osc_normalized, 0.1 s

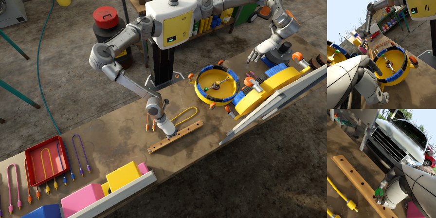R 701 -368 108, 0 0 -100, 96 26 0, 10, tips 15 31 134, 19 66 136, 7 48 68, -11 47 60. L 557 315 238, 2 -3 -100, -2 100 -3, 35, tips 13 -15 133, 17 -86 135, 6 -47 80, -11 -43 71. Base. Camera 942 -540 1024, -39 21 -90, 47 88 0

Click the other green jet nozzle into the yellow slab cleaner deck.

[-0.041, 0.155, 0.046, 0.000, 0.000, 0.000, 1.00, 0.000, 0.000, 0.000, 0.000, 0.000, 0.000, 0.000, 0.000, 0.000, 0.000, 0.000, 0.000, 0.000, 0.000, 0.000, 0.000, 0.000, 0.000, 0.32, 0.000, 0.000, 0.000, 0.000, 0.000, 0.000, 0.000, 0.000, 0.000, 0.000, 0.000, 0.000, 0.000, 0.000, 0.000]
